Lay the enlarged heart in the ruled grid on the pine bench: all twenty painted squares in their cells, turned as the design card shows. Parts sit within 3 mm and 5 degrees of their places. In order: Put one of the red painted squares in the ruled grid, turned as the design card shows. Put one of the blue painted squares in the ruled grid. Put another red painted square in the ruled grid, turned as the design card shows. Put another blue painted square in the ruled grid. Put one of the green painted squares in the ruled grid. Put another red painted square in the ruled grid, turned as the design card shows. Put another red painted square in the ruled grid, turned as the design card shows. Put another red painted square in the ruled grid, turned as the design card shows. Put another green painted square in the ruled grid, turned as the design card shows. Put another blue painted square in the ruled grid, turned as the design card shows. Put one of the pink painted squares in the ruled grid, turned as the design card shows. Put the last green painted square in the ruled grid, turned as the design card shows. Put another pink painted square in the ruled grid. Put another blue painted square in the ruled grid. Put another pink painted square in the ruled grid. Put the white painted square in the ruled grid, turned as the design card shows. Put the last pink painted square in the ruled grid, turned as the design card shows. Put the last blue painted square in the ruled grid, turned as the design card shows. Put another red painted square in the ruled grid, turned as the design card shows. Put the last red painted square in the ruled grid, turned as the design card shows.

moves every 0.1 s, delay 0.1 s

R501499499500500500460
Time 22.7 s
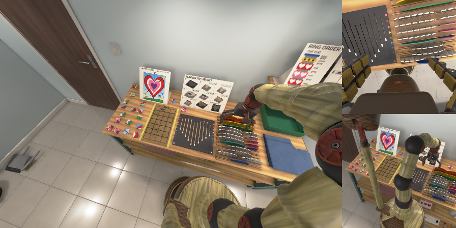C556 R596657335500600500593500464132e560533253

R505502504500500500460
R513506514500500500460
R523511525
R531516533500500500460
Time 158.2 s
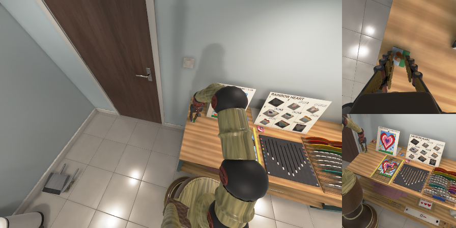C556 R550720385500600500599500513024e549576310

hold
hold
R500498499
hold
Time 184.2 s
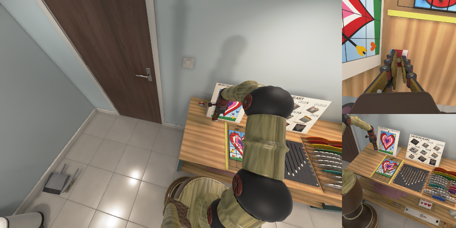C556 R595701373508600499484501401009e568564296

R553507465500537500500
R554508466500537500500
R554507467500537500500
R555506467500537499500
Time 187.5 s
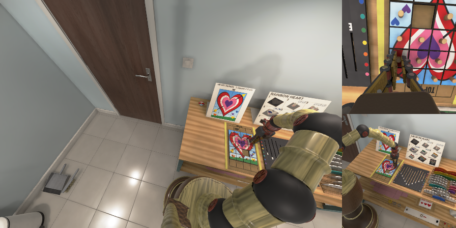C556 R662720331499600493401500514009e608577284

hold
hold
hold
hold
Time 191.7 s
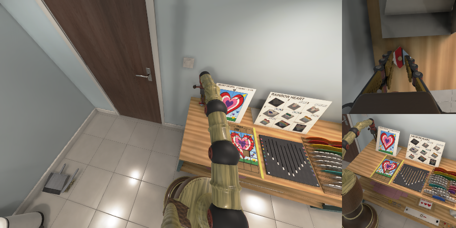C557 R578715433517598495474500403027e557621333

R499512496500500500473
R499511496
R500506496
R500500497
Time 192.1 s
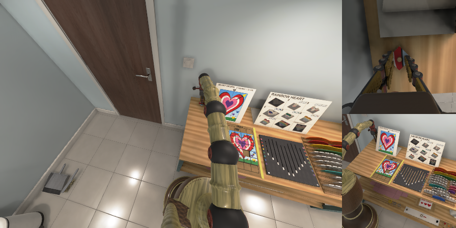C557 R577720433517598495474500403027e557624334

hold
hold
hold
hold
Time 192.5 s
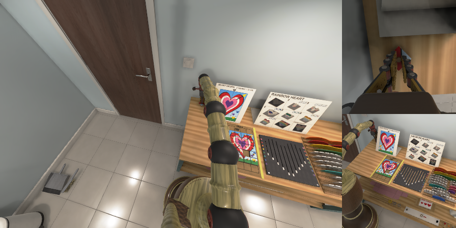C557 R577720433517598495474500403010e557624334

hold
R500484496
R499471494
R493464486501499500500
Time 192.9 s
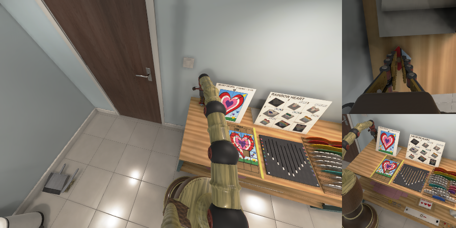C557 R577719432517598495474500403009e557622333

R487468474500497500500
R484472467500495500500
R485482460499494501500
R487491454499493501500
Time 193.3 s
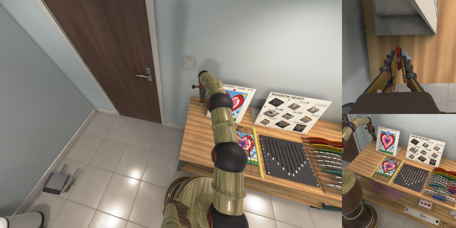C557 R573706424518598497478501402009e554599326

R493496447499491501500
R499498441499490501500
R507500438499490501500
R515500439499490500500
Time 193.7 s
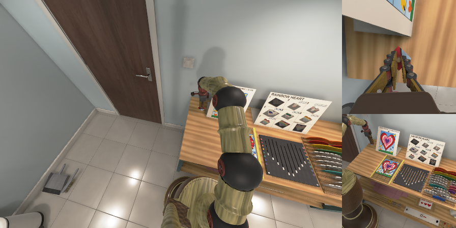C556 R569704402517599500491501400009e553578313

R522500441499491500500
R527501444499491501500
R531501446498490501500
R535501448498490500500
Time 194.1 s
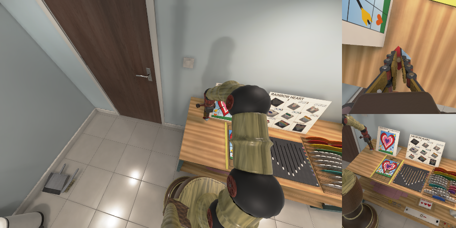C556 R577705378516599502506501400009e557565299

R538501450499490500500
R540501452500490500500
R542501453499490500500
R543500455499490500500
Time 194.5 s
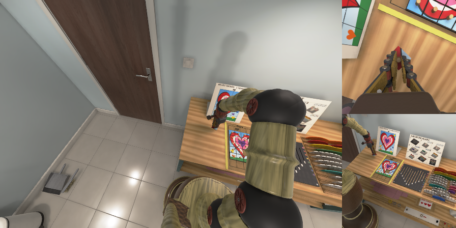C556 R593706357515599504521501402009e565558287

R544501457499490500500
R545501458499490500500
R546501458499490500500
R547501459500490500500
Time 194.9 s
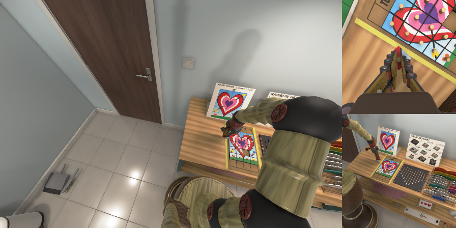C556 R612707338513599506536501407009e575554278

R548502459500490499500
R547502459499490499500
R544505461499492499500
R540508465499494500500
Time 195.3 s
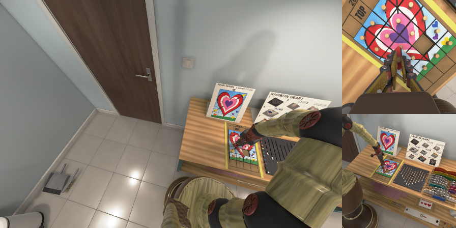C556 R632709321512599508550501413009e586553270

R528513475
R515515487499499499500
R505511495
hold
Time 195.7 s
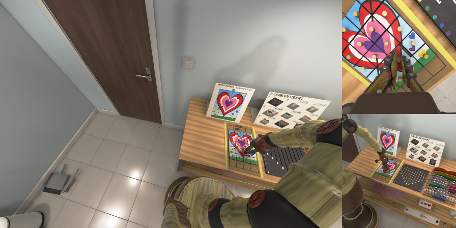C556 R644715310511599508555501416009e595557268

hold
R499498499
hold
hold
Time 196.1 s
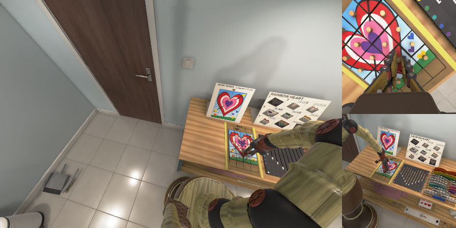C556 R645716309512599507555500416009e596558268

R499501500
R499504500
R499506499
R499505499
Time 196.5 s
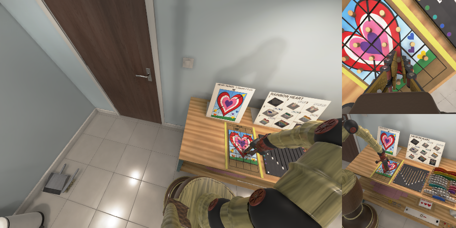C556 R645717310511599507555500416009e596559269

R499504499
R499503499500500500518
hold
hold
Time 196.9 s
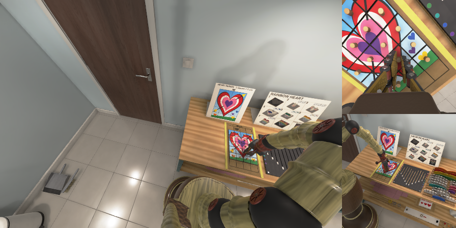C556 R645719309511599507555500416009e597560269

hold
hold
hold
R499498500
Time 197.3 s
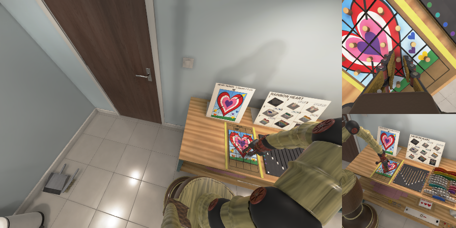C556 R644720309511599507555500416024e597560270

hold
hold
hold
R499485499
R499470499
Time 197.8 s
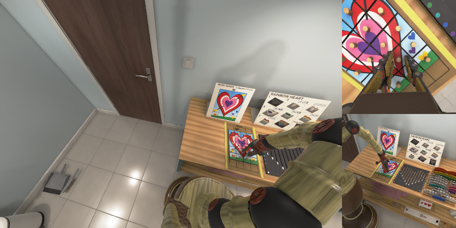C556 R644720309511599507555500416027e597560270

R500456498
R499451494499500501500
R500449488499500503500
R500452480498500504500
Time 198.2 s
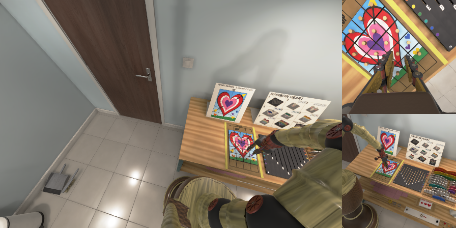C556 R645701308511599507555500416027e590551262

R501459469497500503500
R501469460497500503500
R501482452498500504500
R502492448497500504500
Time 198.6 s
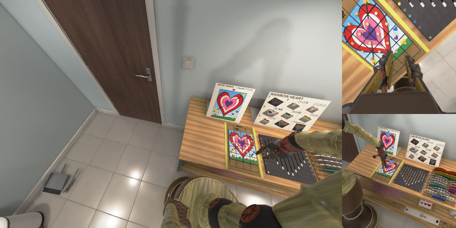C556 R645686294506600505555500417027e582542251

R502497449497500503500
R501498454497500503500
R500499463497500503500
R500499473
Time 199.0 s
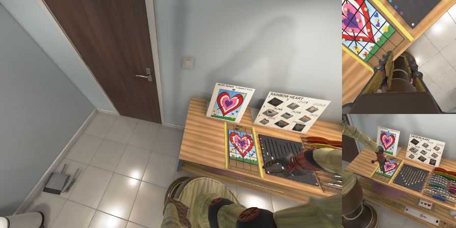C556 R646685274501600502555501417027e581539243

R499499485
R499499494
hold
hold
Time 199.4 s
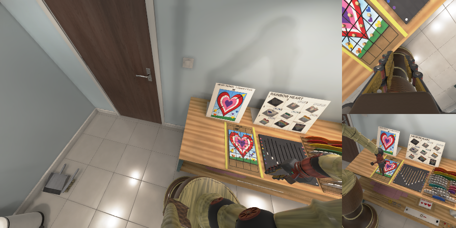C556 R646685269500600501555501417027e581539240

hold
hold
hold
hold
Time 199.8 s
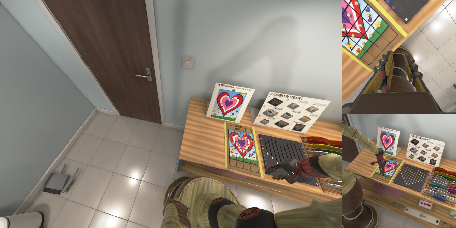C556 R646685269500600500555500417027e581539240

hold
hold
hold
hold
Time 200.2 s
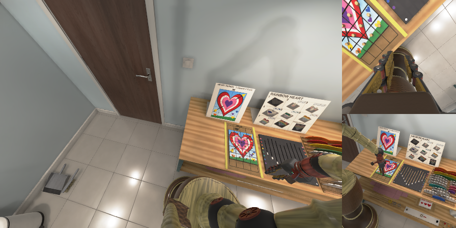C556 R646685269500600500555500417027e581539240

done
